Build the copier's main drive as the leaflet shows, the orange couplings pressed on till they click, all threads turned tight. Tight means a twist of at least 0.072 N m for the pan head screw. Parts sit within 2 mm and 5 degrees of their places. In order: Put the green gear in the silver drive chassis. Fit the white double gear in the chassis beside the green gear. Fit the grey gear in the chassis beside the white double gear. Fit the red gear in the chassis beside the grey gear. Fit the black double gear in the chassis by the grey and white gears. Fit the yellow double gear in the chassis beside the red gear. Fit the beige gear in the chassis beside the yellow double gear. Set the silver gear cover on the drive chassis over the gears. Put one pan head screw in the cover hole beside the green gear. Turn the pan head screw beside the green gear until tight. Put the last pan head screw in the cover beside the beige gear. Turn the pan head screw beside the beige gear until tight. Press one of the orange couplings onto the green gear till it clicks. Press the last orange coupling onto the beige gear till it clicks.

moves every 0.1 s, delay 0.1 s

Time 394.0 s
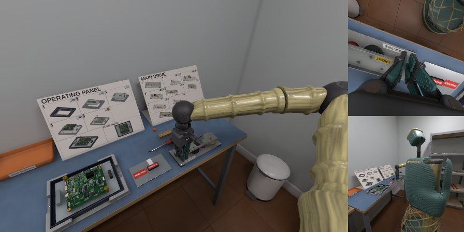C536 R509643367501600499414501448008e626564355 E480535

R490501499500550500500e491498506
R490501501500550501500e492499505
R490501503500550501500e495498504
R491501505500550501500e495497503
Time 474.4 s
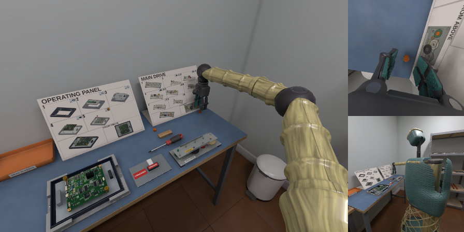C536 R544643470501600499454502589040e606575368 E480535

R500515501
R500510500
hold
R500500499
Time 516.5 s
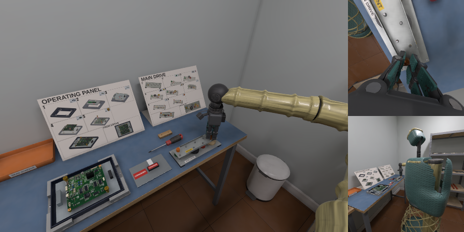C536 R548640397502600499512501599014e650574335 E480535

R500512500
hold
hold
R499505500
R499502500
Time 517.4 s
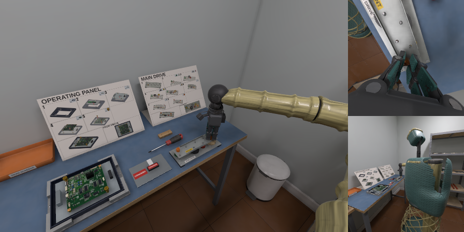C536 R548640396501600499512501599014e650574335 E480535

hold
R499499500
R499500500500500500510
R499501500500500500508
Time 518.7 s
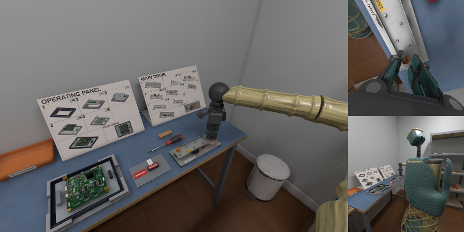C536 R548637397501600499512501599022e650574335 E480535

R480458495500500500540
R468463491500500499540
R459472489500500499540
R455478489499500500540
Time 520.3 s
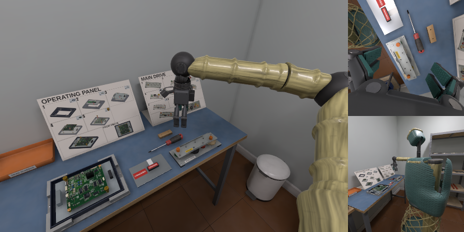C536 R509606386501600499512501599112e624557355 E480535

hold
hold
hold
hold
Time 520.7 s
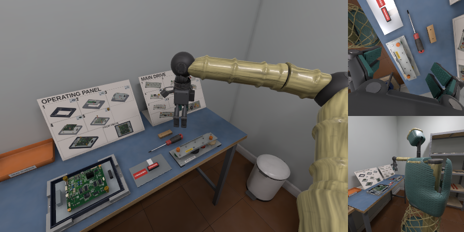C536 R509606386501600499512501599112e624557355 E480535

hold
hold
hold
hold
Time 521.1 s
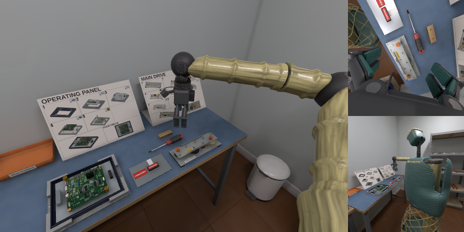C536 R509606386501600499512501599112e624557355 E480535

done
